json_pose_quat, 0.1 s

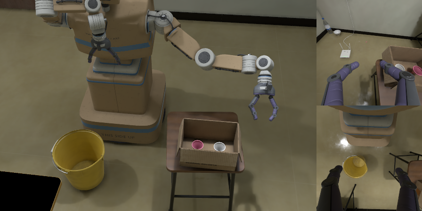R 287 14 717, -3 0 -100, 0 100 0, 126, tips 0 -74 146, 0 74 147. L 514 769 661, 81 3 -59, 11 -99 10, 50, tips 0 34 146, 0 -33 146. Camera 1588 499 1872, -67 -12 -74, -14 99 -3
{"right": {"position": [0.287, 0.014, 0.717], "rotation": [0.017, -0.001, -1.000, 0.000], "gripper": 0.126, "thumb": [0.000, -0.074, 0.146], "index": [0.000, 0.074, 0.147]}, "left": {"position": [0.514, 0.769, 0.661], "rotation": [0.020, 0.888, 0.072, 0.454], "gripper": 0.050, "thumb": [0.000, 0.034, 0.146], "index": [0.000, -0.033, 0.146]}}

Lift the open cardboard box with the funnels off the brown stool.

{"right": {"position": [0.289, 0.014, 0.689], "rotation": [0.032, -0.001, -0.999, 0.001]}, "left": {"position": [0.514, 0.768, 0.639], "index": [0.000, -0.033, 0.147]}}
